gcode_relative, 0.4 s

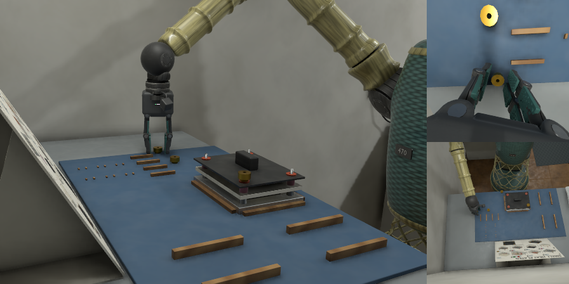R 793 -242 30, -1 0 -100, 99 -14 0, 36. Base. Camera 990 931 342, -28 -93 -24, -96 28 3

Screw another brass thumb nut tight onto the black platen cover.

G91 G1 X-0.1 Y0.6 Z0.7 A0.0 B0.0 C0.0 S16.7
